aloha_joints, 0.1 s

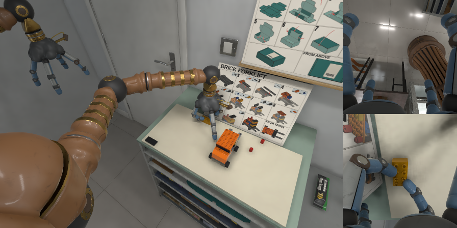R joints 8 82 94 88 99 86 2, 508 -760 32, 0 1 -100, 15 99 1, 25, tips 0 -22 163, 138 0 164, 0 23 163, -139 0 163. L joints 3 104 -85 64 -80 101 -28, 745 -119 335, 0 0 -100, 0 -100 0, 195, tips 0 110 179, 110 0 179, 0 -110 179, -110 0 179. Torso joints 306. Base. Camera -73 -448 748, 69 -14 -71, -29 -95 -9
[0.052, 1.818, -1.480, 1.112, -1.389, 1.757, -0.483, 1.00, 0.000, 0.110, 0.179, 0.110, 0.000, 0.179, 0.000, -0.110, 0.179, -0.110, 0.000, 0.179, 0.145, 1.425, 1.643, 1.538, 1.722, 1.498, 0.027, 0.13, 0.000, -0.022, 0.163, 0.138, 0.000, 0.164, 0.000, 0.023, 0.163, -0.139, 0.000, 0.163, 0.306, 0.000, 0.000, 0.000]

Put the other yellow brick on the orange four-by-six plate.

[0.052, 1.818, -1.480, 1.112, -1.389, 1.757, -0.483, 1.00, 0.000, 0.110, 0.179, 0.110, 0.000, 0.179, 0.000, -0.110, 0.179, -0.110, 0.000, 0.179, 0.146, 1.425, 1.644, 1.537, 1.722, 1.499, 0.027, 0.05, 0.000, -0.019, 0.161, 0.133, 0.000, 0.167, 0.000, 0.018, 0.161, -0.136, 0.000, 0.166, 0.306, 0.000, 0.000, 0.000]
